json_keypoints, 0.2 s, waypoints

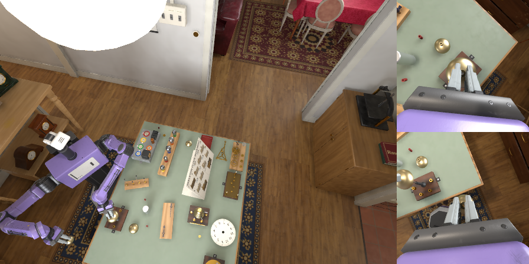R 480 -325 256, 42 15 -89, 34 -94 0, 15. L 523 -57 180, 46 -22 -86, -42 -91 0, 14. Base. Camera 1100 188 1795, -34 37 -86, 70 71 3
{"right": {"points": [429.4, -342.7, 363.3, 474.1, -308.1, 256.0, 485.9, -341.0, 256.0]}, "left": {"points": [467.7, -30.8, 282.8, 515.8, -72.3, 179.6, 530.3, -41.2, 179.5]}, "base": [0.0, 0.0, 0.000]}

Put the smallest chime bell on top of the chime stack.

{"right": {"points": [428.7, -342.9, 363.7, 475.9, -315.0, 256.5, 482.8, -334.1, 256.5]}, "left": {"points": [466.8, -30.8, 247.0, 517.6, -65.7, 143.5, 526.1, -47.6, 143.5]}}
